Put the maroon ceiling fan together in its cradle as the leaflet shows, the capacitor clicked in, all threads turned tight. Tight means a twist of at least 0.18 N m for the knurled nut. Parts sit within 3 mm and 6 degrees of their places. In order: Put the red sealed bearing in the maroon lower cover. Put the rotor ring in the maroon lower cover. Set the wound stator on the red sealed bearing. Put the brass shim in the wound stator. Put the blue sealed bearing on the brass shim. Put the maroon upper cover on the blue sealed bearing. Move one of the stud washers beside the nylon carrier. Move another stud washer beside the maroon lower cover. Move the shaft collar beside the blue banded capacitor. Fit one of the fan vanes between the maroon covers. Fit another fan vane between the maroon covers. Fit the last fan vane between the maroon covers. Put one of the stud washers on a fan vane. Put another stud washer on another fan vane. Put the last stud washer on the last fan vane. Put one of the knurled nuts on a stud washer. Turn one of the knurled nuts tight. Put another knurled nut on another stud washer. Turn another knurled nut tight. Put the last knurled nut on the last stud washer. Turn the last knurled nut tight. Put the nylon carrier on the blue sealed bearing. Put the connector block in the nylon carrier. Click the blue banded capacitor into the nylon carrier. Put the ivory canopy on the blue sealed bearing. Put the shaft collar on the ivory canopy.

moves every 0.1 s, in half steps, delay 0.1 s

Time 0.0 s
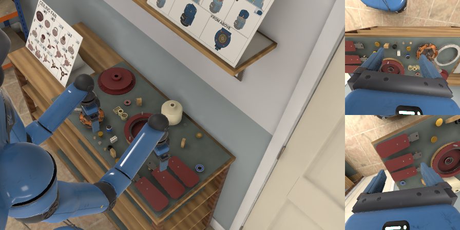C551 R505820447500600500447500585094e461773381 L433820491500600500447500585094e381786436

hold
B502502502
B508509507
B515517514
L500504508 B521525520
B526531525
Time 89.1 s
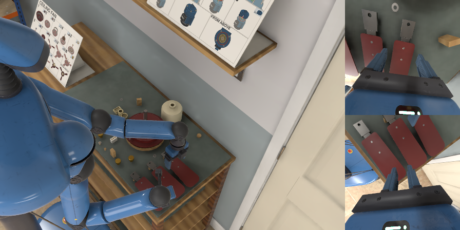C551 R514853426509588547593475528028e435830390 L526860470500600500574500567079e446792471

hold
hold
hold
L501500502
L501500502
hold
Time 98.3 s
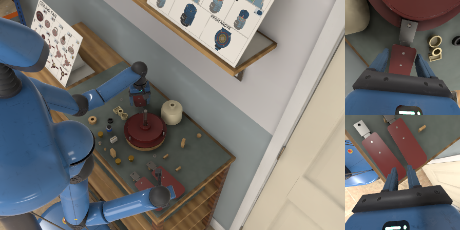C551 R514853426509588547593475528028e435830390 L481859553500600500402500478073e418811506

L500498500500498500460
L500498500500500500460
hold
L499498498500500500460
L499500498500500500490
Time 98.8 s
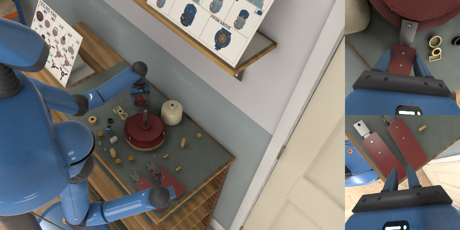C551 R514853426509588547593475528028e435830390 L481858553500600500402500478060e418811506

L500500500500500500490
L500500500500500500490
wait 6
L502498499
L502500499
L500502500500500500513
L500502500
hold
hold
hold
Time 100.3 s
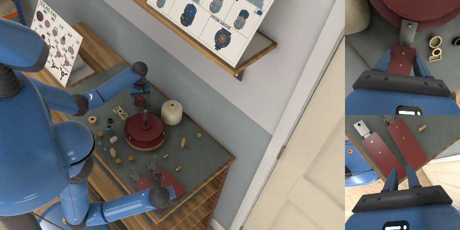C551 R514853426509588547593475528028e435830390 L481859553500600500402500478071e418811506

hold
hold
hold
R500496500 L500494500
R500486500e500486500 L500484500e500486500
R500470500e498470501 L500470500e500470500
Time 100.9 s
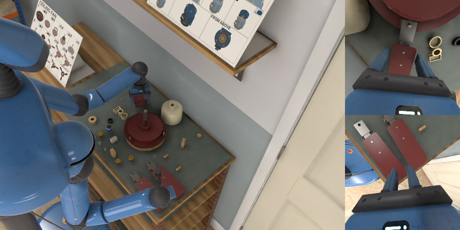C551 R514852426509588547593475528028e435829390 L481858553500600500403500478073e418810506

R500456500e500460500 L500458500e500460500
R498448499e504460501 L500448500e501458502
R498452499e502460499 L500450500e501460502
R500460500e500460500 L500460500e500460500
R500460500e500460500 L500460500e500460500
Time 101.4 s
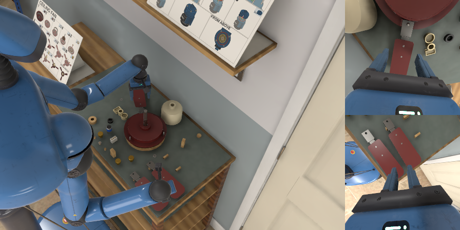C551 R514840426509588547593475528028e435818390 L481846553500600500402500478073e418798506

R500462500e500460500 L500460500e500460500
R500462500e500460500 L500462500e500460500
R500460500e500460500 L498462499e498460501
R500460500e500458500 L498460499e498460501
R500468500e496458499 L500466500e498460501
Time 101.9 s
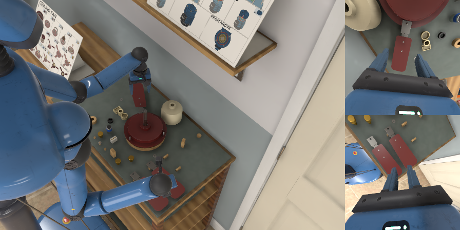C551 R514829426509588547593475528028e435807390 L481835553500600500402500478073e418787506

R500480500e494468500 L500480500e500470500
hold
hold
hold
R500498500
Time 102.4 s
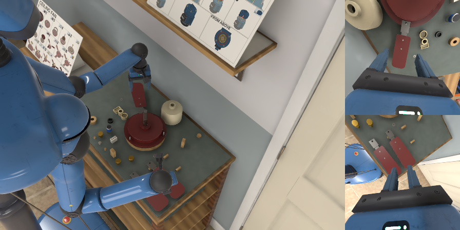C551 R514826426509588547593475528028e435803390 L481831553500600500403500478073e418783506

hold
R499504504498498499500 L496502501500506500500
R497514513494494500500 L488510503500520500500
R493530527488488501540 L475522507500536500500
R492550544480482502540 L461536511500554500500
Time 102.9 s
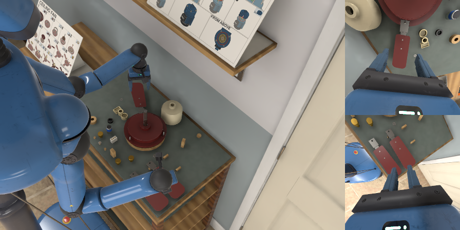C551 R514828428508589544592476532028e436803390 L480833554500600500401500488073e416785505

R490562555473480501540 L454544515500566500500
R490564559473478501540 L454546515500570500500
R490564559473478499534 L454544515500572500500
R491566558473478499500 L452546515500572500500
R491564558473480499500 L458540512500564500500
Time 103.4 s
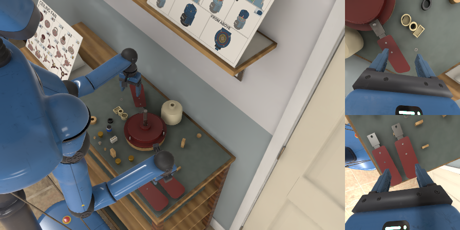C551 R511848445499598518582490556078e445804392 L466847558500600500417500556073e407790504

R493562558474482497500 L469528509500548500500
R493554550478484496500 L481518505500530500500
R495538535485488498500 L492508502
R497522519491492498500
R500508506
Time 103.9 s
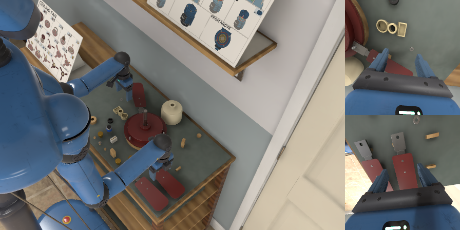C551 R510860456500600500574500567078e453803400 L461851560500600499433501575073e404791503

R500500500500500500500
hold
hold
hold
R498512501
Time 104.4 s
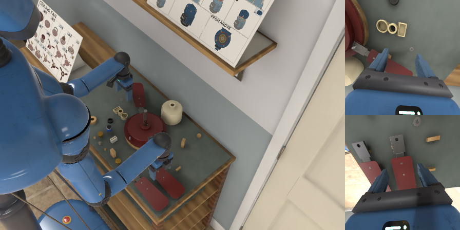C551 R510861457501600500574500568078e453803400 L461851560500600500433500574073e404791503

R498524501
R500526500
R500520500
R500514500
R500508500
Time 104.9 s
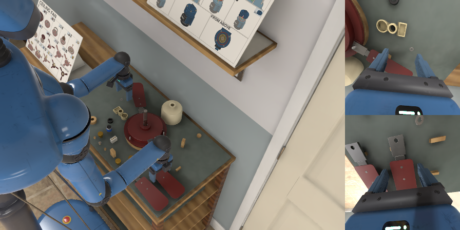C551 R510866457501600500574500568078e453803400 L461851560500600500433500574073e404791503

hold
R500500500
R500500500501500502460
R500500500501500502460
R500498500500500500460
hold
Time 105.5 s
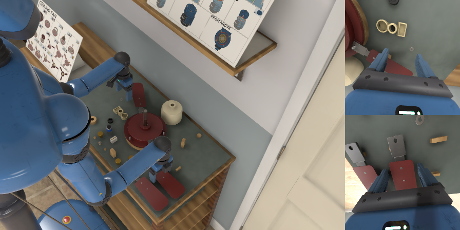C551 R510867457500600500574500568078e453803400 L461851560500600500433500574073e404791503

hold
R500500500500500500460
R500500500500500500490
R500500500500500500490
R500500500500500500490
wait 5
R502484506500498500500
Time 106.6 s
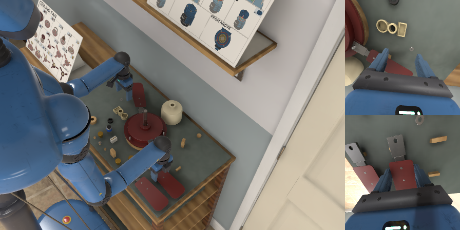C551 R510867457500600500574500568059e453803400 L461851560500600500433500574073e404791503

R507468519500494500500
R519460545500484500500
R530458569500476500500
R538458583500472500500
R539458589500470500500
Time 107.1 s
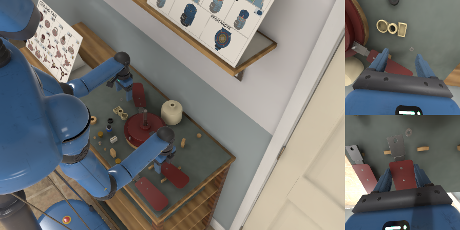C551 R515858468500600500564500577059e462799411 L461851559500600500433500574073e404791503

R540462593502470499500
R540468593502470499500
R540480591500470500500
R537492587500470500500
R527506565501478498500
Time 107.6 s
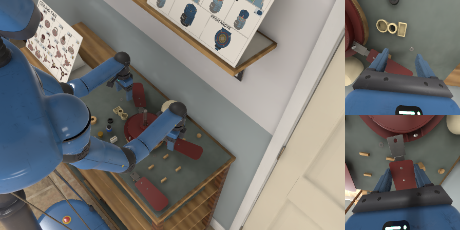C551 R526851494500600499539501592059e478786434 L461851560500600500433500574073e404791503

R517514539501486498500
R506510515502494499500
hold
R499498498
hold
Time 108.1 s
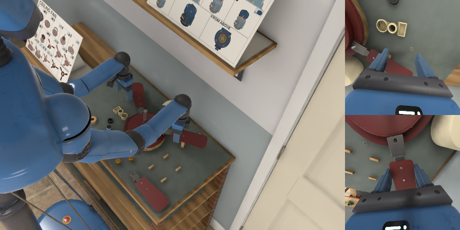C551 R529853501500600500530500595059e481781438 L461851560500600500433500574073e404791503

R500500500
R500504500
R501506498
R501506498
R499506498
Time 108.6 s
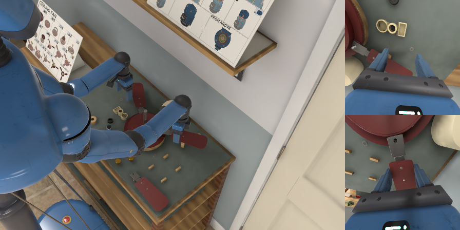C551 R529854501500600500530500595059e481781439 L461851560500600500433500574073e404791503

R500508500
R500510500
R498510501
R498506501
R500502500
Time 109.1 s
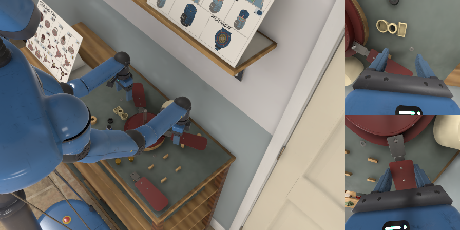C551 R529857501500600500530500595059e481780439 L461851560500600500433500574073e404791503

hold
hold
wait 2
R499500498
R499502498
R499504498
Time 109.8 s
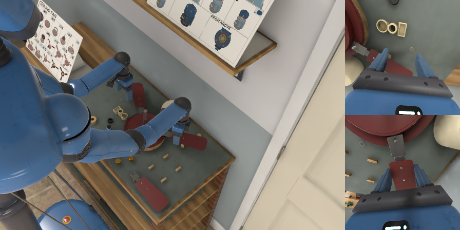C551 R529857501500600500530500595059e481780439 L461851560500600500433500574073e404791503

R498506501
R500506500
R500504500500500500513
hold
hold
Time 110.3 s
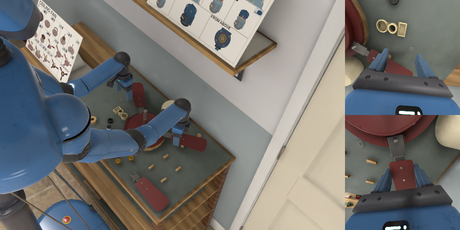C551 R529859501500600500530500595059e482780440 L461851560500600500433500574073e404791503

hold
hold
hold
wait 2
R499480498
R496462495500500500506
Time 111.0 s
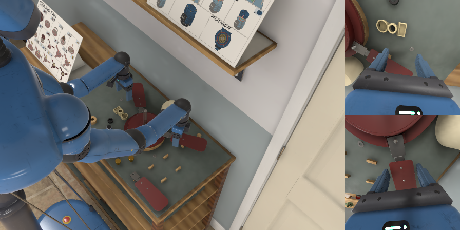C551 R529857501500600500530500595072e481781439 L461851560500600500433500574073e404791503

R489460482500504500500
R478470465500508500500
R462486440500514500500
R450502418500522500500
R443512408500524500500
